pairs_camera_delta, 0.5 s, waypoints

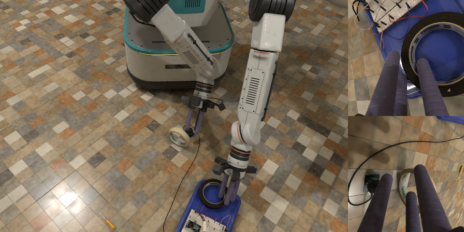R 79 53 1059, -23 96 17, 49 26 -83, 38. L 183 286 907, -22 95 21, -72 -30 62, 31. Camera 915, 4 -64 -77

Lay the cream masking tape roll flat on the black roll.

R: position x=-12 y=+30 z=-4 rotation rx=-0.1 ry=+0.2 rz=-0.3 | L: position x=+25 y=-72 z=-34 rotation rx=-0.6 ry=+0.1 rz=-0.3 grip=+16
